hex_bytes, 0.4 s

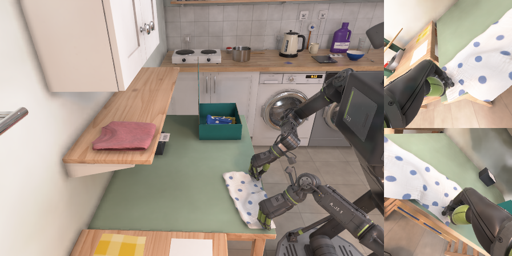R 273 789 881, -9 100 1, -100 -9 -1, 0, tips 11 50 121, 21 44 123, 1 51 126, -12 47 122, -28 49 109. L 252 789 644, -8 100 -1, 99 8 10, 0, tips 12 -51 121, 21 -46 124, 1 -50 126, -13 -47 121, -28 -49 109. Base. Camera 1625, -1 51 86, 100 3 0

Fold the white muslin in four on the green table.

7E97BB7FC800800800FFF8008008008008008008008008008008008008008008007E88367F07FB7F5821FFF800800800800800800800800800800800800800800800800800800
